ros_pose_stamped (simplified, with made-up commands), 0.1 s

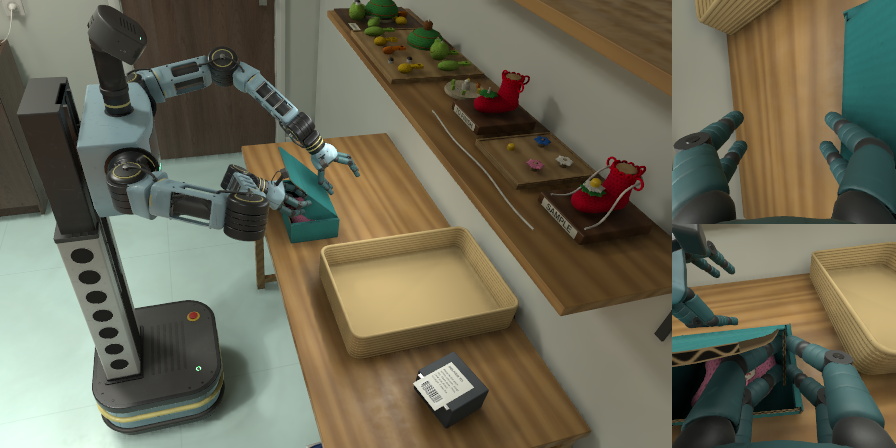R 509 -98 134, 86 -3 -50, -7 -99 -7, 0, tips 19 -6 131, 19 8 131, -19 7 132, -19 -6 131. L 662 12 127, 58 -25 -77, -79 4 -61, 84, tips 19 50 131, 19 -50 131, -19 -51 131, -19 50 131. Base. Camera 211 -1249 1070, 25 72 -64, 96 -28 7
right_pose: {position: {x: 0.5089, y: -0.0977, z: 0.1339}, orientation: {x: -0.866, y: 0.048, z: -0.498, w: 0.013}}
right_gripper: {position: 0.0000}
right_thumb: {thumb_x: 0.0186, thumb_y: -0.0061, thumb_z: 0.1313}
right_index: {index_x: 0.0186, index_y: 0.0076, index_z: 0.1307}
right_middle: {middle_x: -0.0186, middle_y: 0.0072, middle_z: 0.1317}
right_ring: {ring_x: -0.0186, ring_y: -0.0065, ring_z: 0.1312}
left_pose: {position: {x: 0.6624, y: 0.0124, z: 0.1271}, orientation: {x: -0.620, y: 0.708, z: -0.305, w: 0.143}}
left_gripper: {position: 0.0844}
left_thumb: {thumb_x: 0.0186, thumb_y: 0.0505, thumb_z: 0.1311}
left_index: {index_x: 0.0186, index_y: -0.0501, index_z: 0.1314}
left_middle: {middle_x: -0.0186, middle_y: -0.0506, middle_z: 0.1311}
left_ring: {ring_x: -0.0186, ring_y: 0.0499, ring_z: 0.1315}
base: {forward: 0.0000, left: 0.0000, turn_left: 0.000}

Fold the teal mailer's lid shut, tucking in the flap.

right_pose: {position: {x: 0.5094, y: -0.0981, z: 0.1332}, orientation: {x: -0.866, y: 0.050, z: -0.498, w: 0.014}}
right_thumb: {thumb_x: 0.0186, thumb_y: -0.0052, thumb_z: 0.1309}
right_index: {index_x: 0.0186, index_y: 0.0061, index_z: 0.1302}
right_middle: {middle_x: -0.0186, middle_y: 0.0052, middle_z: 0.1307}
right_ring: {ring_x: -0.0186, ring_y: -0.0050, ring_z: 0.1307}
left_pose: {position: {x: 0.6571, y: 0.0117, z: 0.1162}, orientation: {x: -0.620, y: 0.708, z: -0.306, w: 0.143}}
left_gripper: {position: 0.0847}
left_thumb: {thumb_x: 0.0186, thumb_y: 0.0507, thumb_z: 0.1310}
left_index: {index_x: 0.0186, index_y: -0.0503, index_z: 0.1312}
left_middle: {middle_x: -0.0186, middle_y: -0.0505, middle_z: 0.1315}
left_ring: {ring_x: -0.0186, ring_y: 0.0501, ring_z: 0.1314}
